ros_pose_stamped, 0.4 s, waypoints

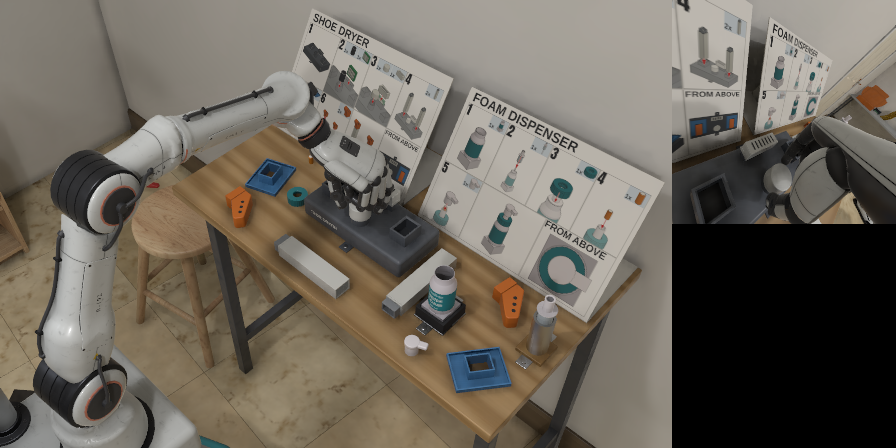R 690 -47 900, 0 0 -100, 51 -86 0, 33, tips 22 29 177, 21 104 178, 9 62 99, -14 58 88, -31 56 79. Base. Camera -96 -792 1966, 48 50 -72, 70 -72 -3
pose: {position: {x: 0.6899, y: -0.0472, z: 0.9000}, orientation: {x: 0.965, y: 0.262, z: -0.002, w: 0.002}}
gripper: {position: 0.0332}
thumb: {thumb_x: 0.0217, thumb_y: 0.0289, thumb_z: 0.1765}
index: {index_x: 0.0212, index_y: 0.1043, index_z: 0.1780}
middle: {middle_x: 0.0093, middle_y: 0.0625, middle_z: 0.0986}
ring: {ring_x: -0.0138, ring_y: 0.0575, ring_z: 0.0876}
little: {little_x: -0.0305, little_y: 0.0564, little_z: 0.0795}
base: {forward: 0.0000, left: 0.0000, turn_left: 0.000}

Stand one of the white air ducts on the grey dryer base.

pose: {position: {x: 0.6769, y: -0.0696, z: 0.9407}, orientation: {x: 0.973, y: 0.231, z: 0.008, w: 0.000}}
gripper: {position: 0.0362}
thumb: {thumb_x: 0.0211, thumb_y: 0.0266, thumb_z: 0.1765}
index: {index_x: 0.0206, index_y: 0.1059, index_z: 0.1780}
middle: {middle_x: 0.0083, middle_y: 0.0615, middle_z: 0.1046}
ring: {ring_x: -0.0138, ring_y: 0.0575, ring_z: 0.0905}
little: {little_x: -0.0305, little_y: 0.0564, little_z: 0.0815}
base: {forward: 0.0000, left: -0.0001, turn_left: 0.000}
